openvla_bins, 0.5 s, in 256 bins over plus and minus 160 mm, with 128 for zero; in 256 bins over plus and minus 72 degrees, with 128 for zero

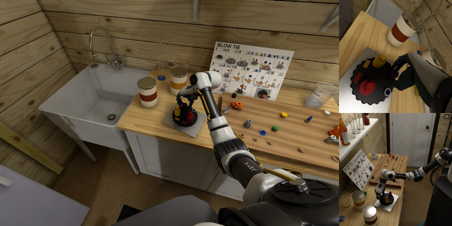R 84 -44 812, 2 67 75, -81 -42 39, 34, tips 15 22 124, 24 71 125, 6 72 126, -10 40 63, -22 40 56. Base. Head -21 48. Camera 1548, 0 -67 -75

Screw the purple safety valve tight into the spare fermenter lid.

128 128 128 127 84 78 58 128 132 128 128 122 129 128 122 128 128 128 129 128 127 129 128 128 128 128 128
